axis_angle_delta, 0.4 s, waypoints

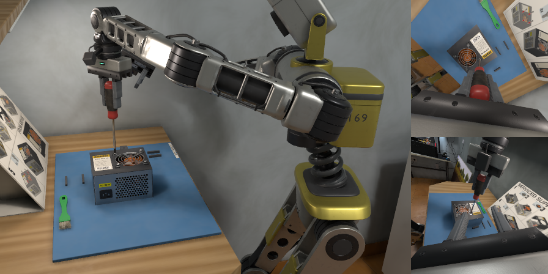R 531 -144 272, 16 93 -33, 88 2 48, 52. L 545 5 249, 1 0 -100, 86 -51 0, 29. Base. Camera 268 1058 612, 3 -92 -40, -100 -4 2

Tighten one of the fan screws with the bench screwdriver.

right position: 0.1 0.0 -0.1; rotation: 0.79 0.56 -0.25 0.1
left position: 0.1 -0.1 -0.7; rotation: 0.00 0.01 -1.00 50.0; gripper: 1.9
base: 0.0 0.0 0.0
